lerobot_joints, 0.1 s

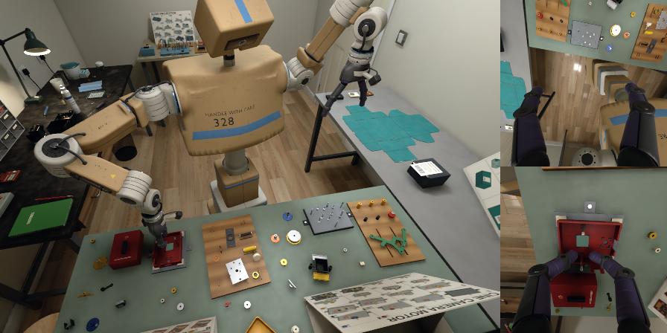R joints 91 64 -115 122 -70 -13 158, 276 -382 88, 0 -2 -100, 98 -21 0, 18, tips 0 -18 146, 0 16 147. L joints 165 28 -129 106 -84 61 -122, 297 280 478, 0 0 -100, 0 -100 0, 126, tips 0 75 146, 0 -74 147. Torso joints 588. Base. Camera 791 -257 888, -65 27 -71, 40 92 -1
{"right_j1.pos": 90.7, "right_j2.pos": 63.7, "right_j3.pos": -114.8, "right_j4.pos": 121.8, "right_j5.pos": -69.7, "right_j6.pos": -13.2, "right_j7.pos": 157.9, "right_grip.pos": 14, "right_thumb_x.pos": 0.0, "right_thumb_y.pos": -17.9, "right_thumb_z.pos": 146.2, "right_index_x.pos": 0.0, "right_index_y.pos": 16.4, "right_index_z.pos": 146.7, "left_j1.pos": 165.1, "left_j2.pos": 28.0, "left_j3.pos": -128.8, "left_j4.pos": 105.8, "left_j5.pos": -83.8, "left_j6.pos": 60.6, "left_j7.pos": -122.3, "left_grip.pos": 100, "left_thumb_x.pos": 0.0, "left_thumb_y.pos": 74.6, "left_thumb_z.pos": 146.0, "left_index_x.pos": 0.0, "left_index_y.pos": -74.1, "left_index_z.pos": 146.5, "t1.pos": 587.8, "forward.pos": 0.0, "left.pos": 0.0, "turn_left.pos": 0.0}

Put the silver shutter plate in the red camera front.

{"right_j1.pos": 93.1, "right_j2.pos": 64.1, "right_j3.pos": -113.6, "right_j4.pos": 123.4, "right_j5.pos": -72.8, "right_j6.pos": -10.8, "right_j7.pos": 159.7, "right_grip.pos": 14, "right_thumb_x.pos": 0.0, "right_thumb_y.pos": -17.4, "right_thumb_z.pos": 146.0, "right_index_x.pos": 0.0, "right_index_y.pos": 16.9, "right_index_z.pos": 146.2, "left_j1.pos": 165.0, "left_j2.pos": 28.0, "left_j3.pos": -128.8, "left_j4.pos": 105.8, "left_j5.pos": -83.8, "left_j6.pos": 60.5, "left_j7.pos": -122.4, "left_grip.pos": 100, "left_thumb_x.pos": 0.0, "left_thumb_y.pos": 74.6, "left_thumb_z.pos": 146.0, "left_index_x.pos": 0.0, "left_index_y.pos": -74.1, "left_index_z.pos": 146.5, "t1.pos": 587.8, "forward.pos": 0.1, "left.pos": 0.1, "turn_left.pos": 0.0}
